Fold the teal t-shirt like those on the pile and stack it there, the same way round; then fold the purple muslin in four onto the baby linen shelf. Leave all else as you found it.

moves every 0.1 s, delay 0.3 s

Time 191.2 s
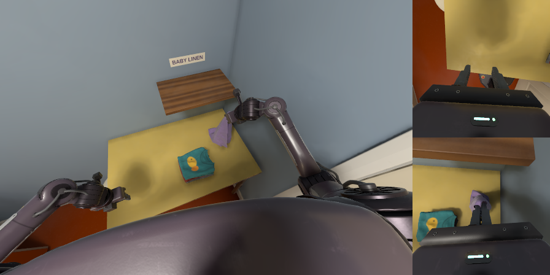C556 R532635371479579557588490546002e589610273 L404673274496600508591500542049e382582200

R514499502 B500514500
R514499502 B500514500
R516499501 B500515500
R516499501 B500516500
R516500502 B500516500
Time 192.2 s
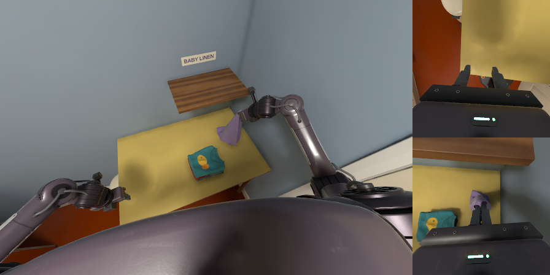C556 R547635374479579557588490546002e596607271 L404673274496600508591500542049e382582200

R517499502 B500516500
R517500501 B500516500
R517500501 B500516500
R516499502 B500516500
R516499502 B500516500
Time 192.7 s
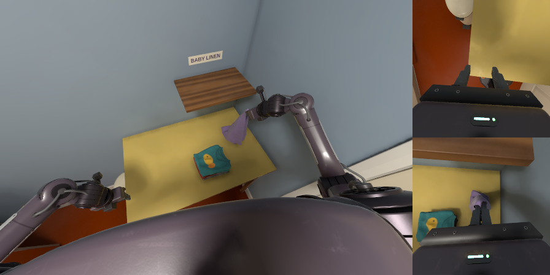C556 R557635376479579557588489546002e600605270 L404673274496600508591500542049e383582200

R515499502 B500516500
R515499501 B500515500
R514499501 B500514500
R514499501 B500513500
R514500501 B500513500
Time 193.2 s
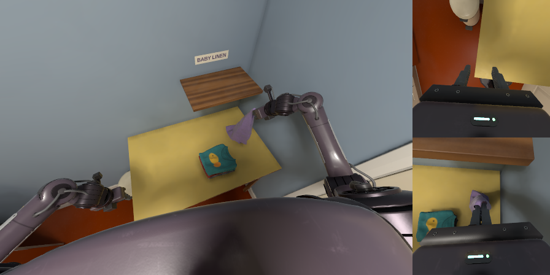C556 R566635377479579557588490546002e603602269 L404673274496600508591500542049e382582200

R513500501 B500512500
R511499501 B500511500
R510499501 B500510500
R510499501 B500510500
R509499500 B500509500
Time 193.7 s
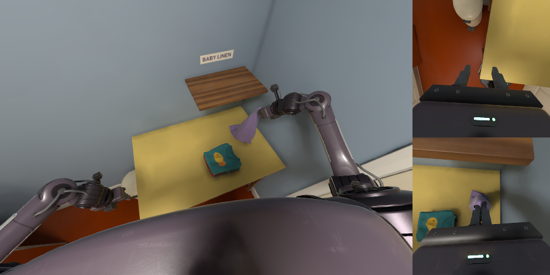C556 R572635379479579557588490546002e605601268 L404673274496600508591500542049e382582200

R507499500 B500507500
R506500500 B500506500
R506499500 B500505500
R505499499 B500505500
R504499499
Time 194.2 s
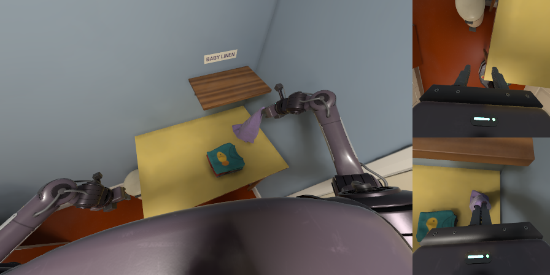C556 R577635380480579557588489546002e606599268 L404673274496600508591500542049e382583200

B500502500
R502499499
hold
hold
hold
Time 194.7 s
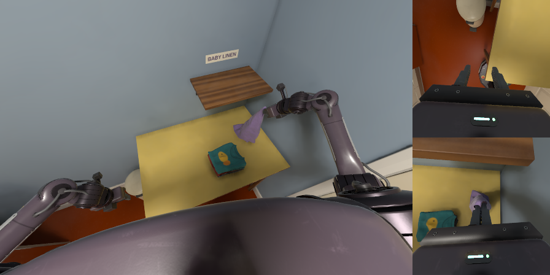C556 R579635380479579557588490546002e606599268 L404673274496600508591500542049e382583200

hold
R500492498501500500500
R500485497502500499500
R499481497503501499500
R499480497504501499500
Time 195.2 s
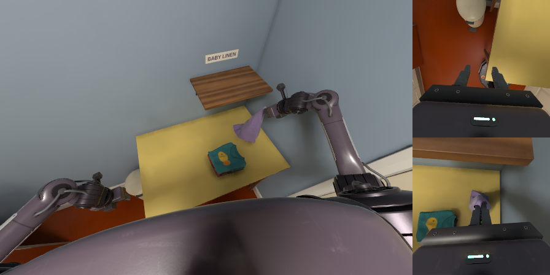C556 R579635380479579558588490546002e606599268 L404672274496600508591500542049e381583200

R499477496504501499500
R499475496504501499500
R499475496504500498500
R499474496504500498500
R498472496505501498500
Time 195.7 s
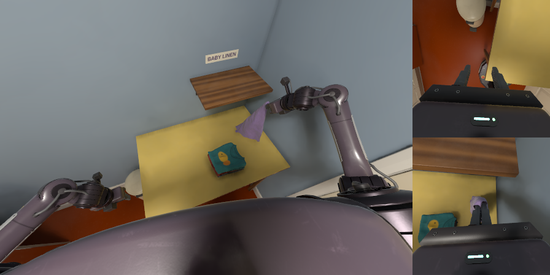C556 R578623378482575563589484543002e608597267 L404672274496600508591500542049e381583200

R498471496505501499500
R498470496505501499500e510487501
R498469496505501498500e514481501
R498470496505501498500e516477501
R498471496505501498500e514478501
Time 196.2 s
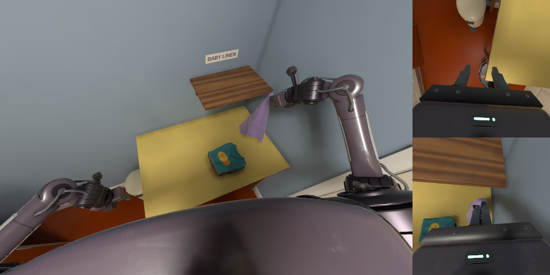C556 R578607377486570570589478540002e612593267 L404673274496600508591500542049e381583200

R498471495505502497500e512478502
R497471496505502497500e512476503
R497471496505501497500e509479504
R497472496504501497500e508477505
R497474495504502497500e508475504
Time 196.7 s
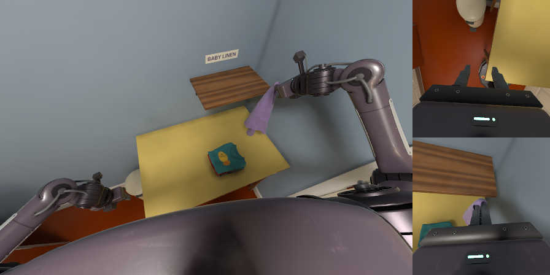C556 R576591375491564577589470535002e619581267 L404672274496600508591500542049e381583200

R497475495504502497500e507479504
R497476496504501498500e506478503
R497478497504501498500e505478502
R497480496504501498500e502485503
R498481496503501498500e500489506
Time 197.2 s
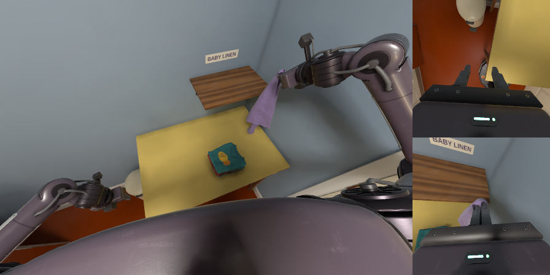C556 R575579374496558581588463530002e623571269 L404672274496600508591500542049e381582200

R498483497503501498500e498491507
R498486497502501498500e500495506
R499492497
R500497498501500499500
hold
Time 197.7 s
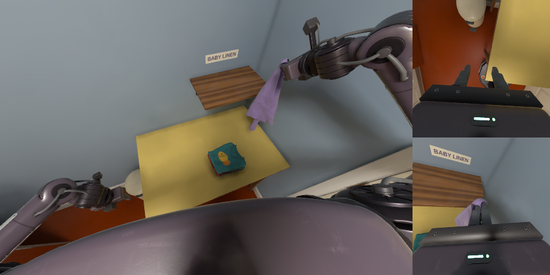C556 R573569373500553584587458526002e625562270 L404673274496600508591500542049e381583200

hold
hold
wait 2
R495499496500498500500
R490499493500497500500e501497500
R486500491500496500500e500493500
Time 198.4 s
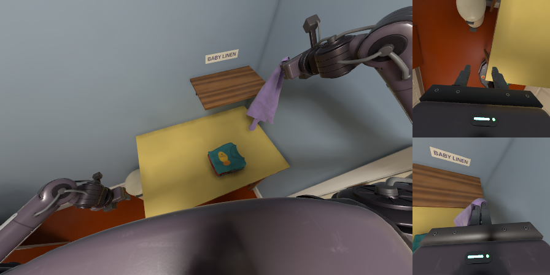C556 R573568373501553585587457526002e624561271 L404673274496600508591500542049e381583200

R484499490500495499500e501492500
R483499490500495499500e500494502
R482500490500495499500e499498504
R481500489501494499500e498502503
R479500489501494499500e498501505
